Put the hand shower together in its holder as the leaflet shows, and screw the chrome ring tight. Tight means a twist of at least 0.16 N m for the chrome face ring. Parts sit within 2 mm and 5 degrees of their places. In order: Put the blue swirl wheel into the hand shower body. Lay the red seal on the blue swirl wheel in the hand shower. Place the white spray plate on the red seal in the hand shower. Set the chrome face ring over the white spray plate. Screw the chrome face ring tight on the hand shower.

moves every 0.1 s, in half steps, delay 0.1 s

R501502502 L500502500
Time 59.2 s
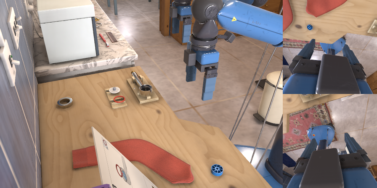C534 R538608515500600500472500596094e613573530 L539608416500600500472500596094e617569424

R500506500 L501506502
R502518499e497516500 L501518502e497516500
R502532499e497534500 L503534500e497534500
R501546502e497544500 L502546499e497542500
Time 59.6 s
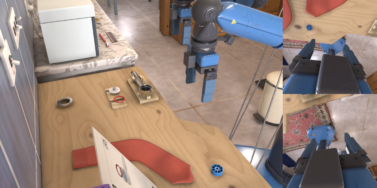C534 R538611515500600500472500596094e613575530 L539611416500600500472500596094e617570424

R500554500e500542500 L500554500e500542500
R500550500e500540500 L500550500e500540500
R500542500e497540500 L500542500e497538500
R501542502e497540500 L500540500e497538500
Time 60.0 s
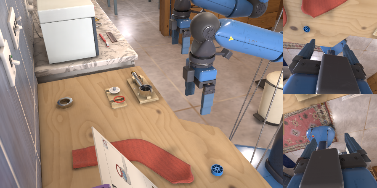C534 R538623515500600500472500596094e614586530 L539623415500600500472500596094e617582424

R503542500e497540500 L501542502e497540500
R503540500e497540500 L501540502e497540500
R500542500e497540500 L500540500e497540500
R500538500e496540498 L500536500e497540500
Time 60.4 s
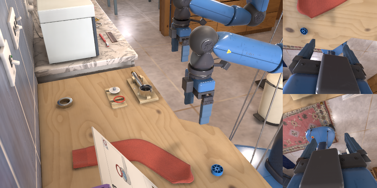C534 R538630515500600500472500596094e614593530 L539630416500600500472500596094e617588424

R500524500e493536498 L500524500e494536499
R500510500
L503504500
hold
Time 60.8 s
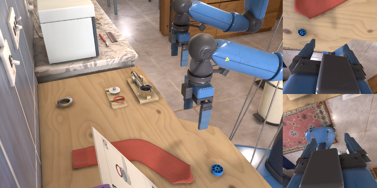C534 R538634515500600500472500596094e613600530 L539634416500600500472500596094e617595424

hold
L500502500
L502504493500500500460
L509508476500500500460
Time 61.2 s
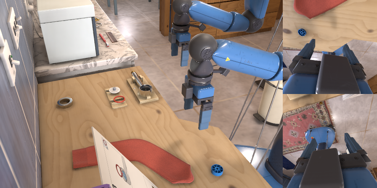C534 R538634515500600500472500596094e613600530 L539635415500600500472500596094e617595424

L519512456500500500460
R503502500 L530516430500500500464
L536520411
L538522407
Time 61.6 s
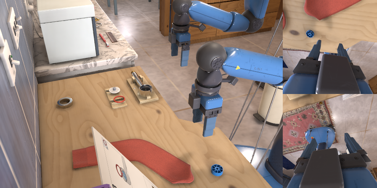C534 R538635515500600500472500596094e613600530 L544637403500600500472500596050e620596422

L535524414
L528532431
L520540453
L509538476
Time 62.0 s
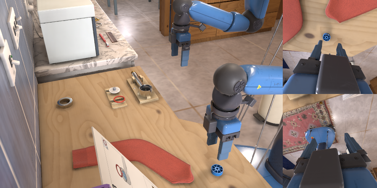C534 R538634515500600500472500596094e613600530 L551644385500600501472499596049e624597417

L504528492498500501500
L502516499
hold
hold
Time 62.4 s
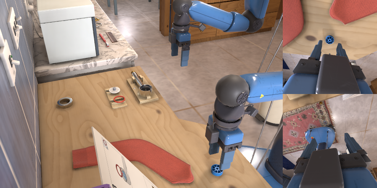C534 R538635515500600500472500596094e613600530 L552648384500600500472500596049e624597417

hold
hold
L500522500
L502542499
L502544499
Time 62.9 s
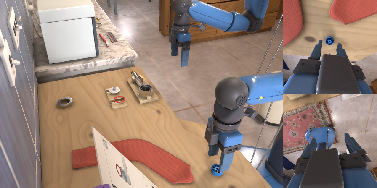C534 R538635515500600500472500596094e613600530 L552652384500600500472500596049e624597418

L500534500
L500520500
L500510500
hold
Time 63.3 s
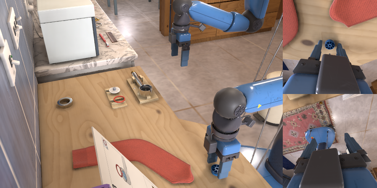C534 R538635515500600500472500596094e613600530 L552657384500600500472500596049e624597417

hold
L501502502500502500480
hold
hold
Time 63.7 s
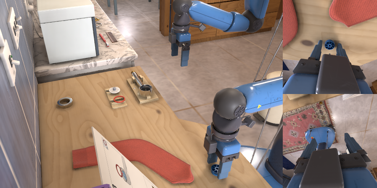C534 R538635515500600500472500596094e613600530 L552657384500600500473500596041e624597418

hold
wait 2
L502502499500500500495
hold
L500502500
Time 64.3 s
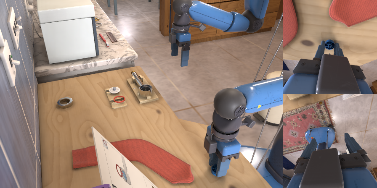C534 R538635515500600500472500596094e613600530 L552657384500600500473500596033e624597418

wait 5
L501504502
hold
hold
L502480499
L502454503
L501434522
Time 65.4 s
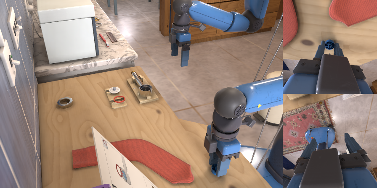C534 R538635515500600500472500596094e613600530 L552655384500600500473500596033e625597418

L501428544
L504452575
L504484599
L503500610
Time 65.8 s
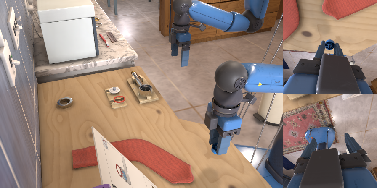C534 R538635515500600500472500596094e613600530 L552642393500600500473500596033e627598420

L503502610
L504502609
L504504605
L504504582
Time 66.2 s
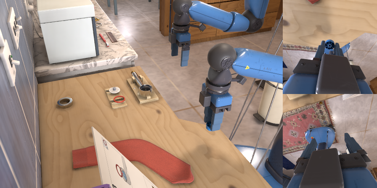C534 R538635515500600500472500596094e613600530 L553641420500600499473501596033e631599426

L502502556
L502502529
hold
L501504502
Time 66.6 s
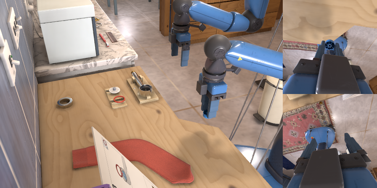C534 R538635515500600500472500596094e613600530 L553641430500600500473500596033e632599427

hold
hold
hold
B501500500
B504498500
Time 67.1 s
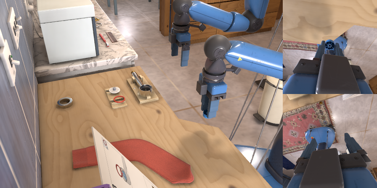C534 R538635515500600500472500596094e613600530 L553642430500600500473500596033e632599427

B509497500
B514495500
B519493500
B523491500
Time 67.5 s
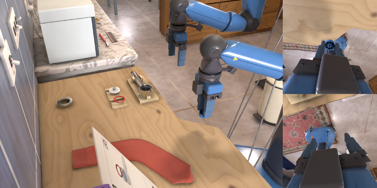C534 R534634515500600500472500596094e610600530 L548641431500600500473500596033e628599428

B527491500
B530490500
B533489500
B535487500
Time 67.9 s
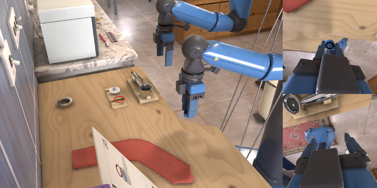C534 R518634516500600500472500596094e593600531 L533642432500600500473500596033e612599429

B537487500
L498502501 B539486499
B540486499
B539486500
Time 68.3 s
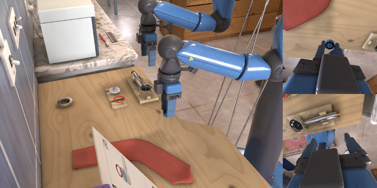C534 R503634517500600500472500596094e580600532 L517642433500600500473500596033e598599429

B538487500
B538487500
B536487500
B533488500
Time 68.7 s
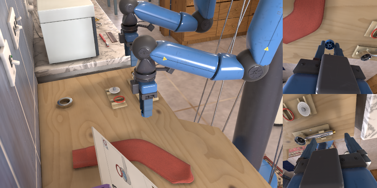C534 R482635519500600500472500596094e558600534 L497642434500600500473500596033e576599431

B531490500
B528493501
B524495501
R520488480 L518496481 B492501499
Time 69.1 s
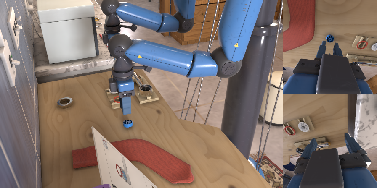C534 R468636521501600499472501596094e549600535 L483642437501600499473501596028e567599431

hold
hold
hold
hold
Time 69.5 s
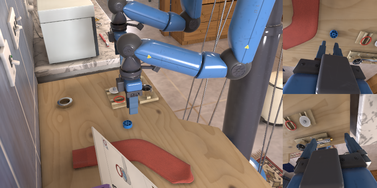C534 R477633520499600500473500596094e551600535 L491640436499600500474500596028e570599431

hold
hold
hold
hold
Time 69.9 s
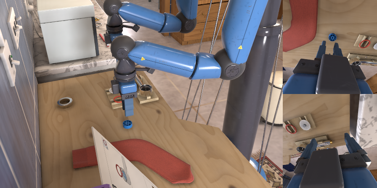C534 R472635519501600500473500596094e551600535 L486642435501600500474500596028e570599431

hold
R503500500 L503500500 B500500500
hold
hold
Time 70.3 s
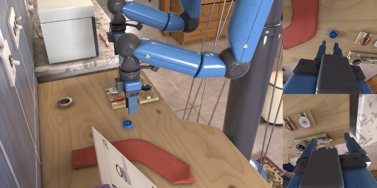C534 R474634520500600500473500596094e551600535 L489641436500600500474500596028e570599431

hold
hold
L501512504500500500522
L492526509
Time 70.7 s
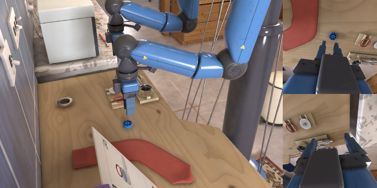C534 R473634520500600500473500596094e551600535 L487642436500600500473500596028e569599431

L488528507
L490524503
L496514501
hold
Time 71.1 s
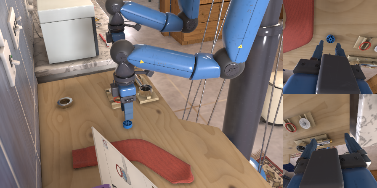C534 R473635520500600500473500596094e551600535 L485647437501600500473500596050e568599431

hold
hold
hold
hold
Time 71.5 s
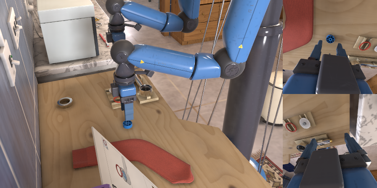C534 R473634520500600500473500596094e551600535 L485647437500600500473500596050e568599431

hold
hold
L505502496
hold
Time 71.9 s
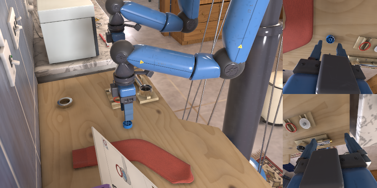C534 R473635520500600500473500596094e551600535 L485647437500600500473500596050e568599431

L504502495
L502502496
hold
hold
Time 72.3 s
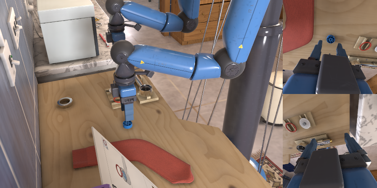C534 R473635520500600500473500596094e551600535 L485647437500600500473500596050e568599431

L502516499
L502532499
L500538500501498502500
L500536500
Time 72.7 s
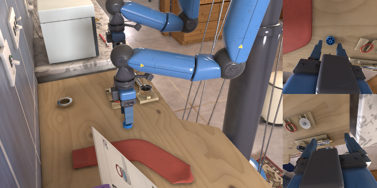C534 R473635520500600500473500596094e551600535 L485652437500600500473500596050e568599431

L502530499
L503524498
L503516498
L503508498
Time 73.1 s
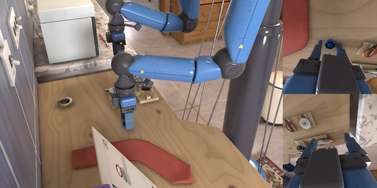C534 R473635520500600500473500596094e551600535 L485657437500600500473500596050e568599431

hold
hold
L502502499498500501479
hold
L503502498
